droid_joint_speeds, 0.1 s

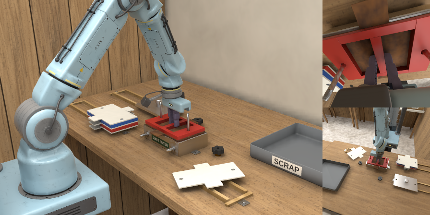R joints 4 36 17 114 -30 38 16, 520 69 73, 0 -1 -100, 1 -100 1, 15. Torso joints 522. Base. Camera -273 -1059 634, 52 78 -35, 82 -57 -5

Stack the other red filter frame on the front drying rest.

[0.05, -0.12, 0.06, -0.01, 0.03, 0.15, -0.10, 1.00, 0.000, 0.000, 0.000, 0.00]
